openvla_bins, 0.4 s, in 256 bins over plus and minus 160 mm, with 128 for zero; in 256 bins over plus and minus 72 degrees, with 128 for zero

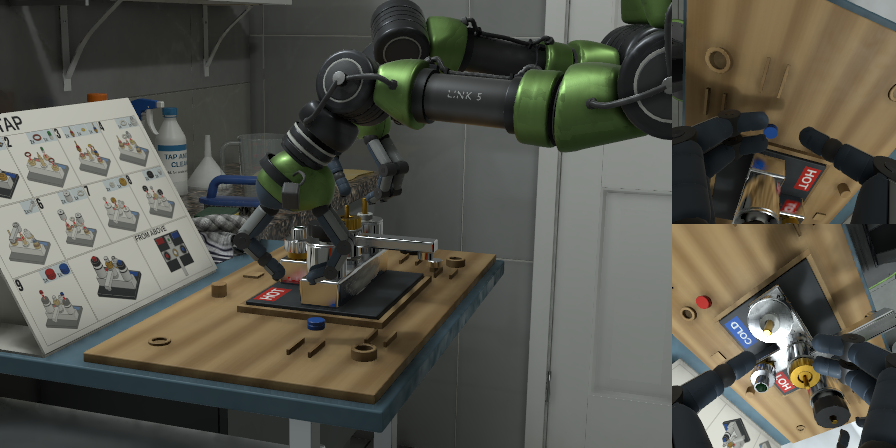R 35 -35 1319, 0 98 21, 67 16 -73, 49, tips 0 -34 131, 12 33 132, -12 33 132. L -46 66 1106, 0 98 20, -99 -3 12, 26, tips 0 22 129, 12 -22 131, -12 -21 130. Base. Camera 379, 0 -98 -21

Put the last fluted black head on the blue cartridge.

154 138 192 128 124 128 99 128 128 128 128 128 128 128 128 128 138 143 156 128 143 131 53 128 128 128 128 128 128 128 128 128 128 128 128
